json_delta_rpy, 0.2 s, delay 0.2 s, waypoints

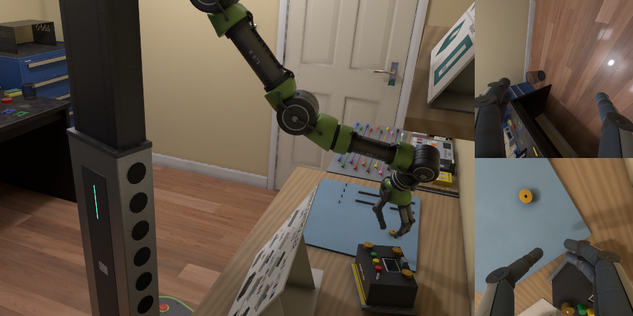R 346 -673 941, 2 -7 -100, -20 -98 6, 32, tips 0 -25 146, 12 24 146, -12 24 147. L 217 646 918, 54 41 -74, -62 -40 -67, 126, tips 0 75 145, 12 -74 147, -12 -74 147. Base. Camera -751 -1027 1620, 69 59 -41, 66 -75 3

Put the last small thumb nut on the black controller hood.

{"right": {"position": {"x": 36.6, "y": 19.0, "z": -10.0}, "rotation": {"roll": 3.6, "pitch": 1.0, "yaw": -36.2}, "thumb": {"thumb_x": 0.0, "thumb_y": 0.7, "thumb_z": -0.1}, "index": {"index_x": 0.0, "index_y": -0.7, "index_z": 0.0}, "middle": {"middle_x": 0.0, "middle_y": -0.1, "middle_z": 0.1}}, "left": {"position": {"x": -0.5, "y": 0.7, "z": -0.4}, "rotation": {"roll": -0.2, "pitch": 0.1, "yaw": -0.1}}, "base": {"forward": 0.2, "left": 0.2, "turn_left": 0.0}}
